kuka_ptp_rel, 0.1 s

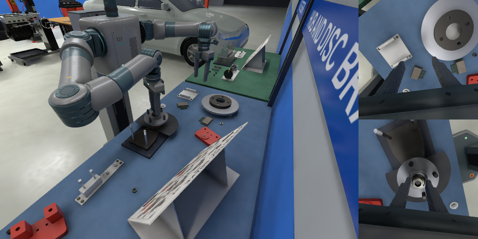R joints 80 44 -79 137 -92 97 -149, 421 -179 129, -1 0 -100, -87 49 1, 38. L joints 89 45 -81 123 -86 98 -34, 500 201 180, 0 0 -100, 92 -38 0, 71. Torso joints 680. Base. Camera 838 -722 607, -36 70 -62, 88 48 2

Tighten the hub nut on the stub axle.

R: GRIP(0.2)
